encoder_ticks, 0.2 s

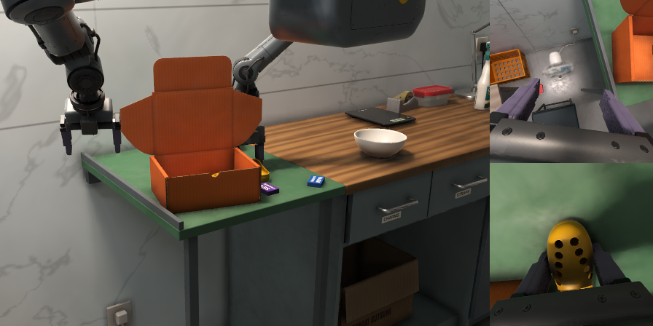R joints 71 26 -121 70 -51 2 -23, 466 -223 18, -10 3 -99, -33 -94 0, 62. L joints 61 79 -89 119 -39 -17 -97, 432 316 204, 39 -27 -88, -57 -82 0, 94. Torso joints 625. Base. Camera -669 971 587, 66 -68 -32, -72 -70 1
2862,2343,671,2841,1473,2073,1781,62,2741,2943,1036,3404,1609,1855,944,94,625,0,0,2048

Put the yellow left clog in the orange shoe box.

2885,2351,657,2869,1473,2077,1799,53,2744,2944,1038,3407,1605,1855,947,94,622,0,0,2048
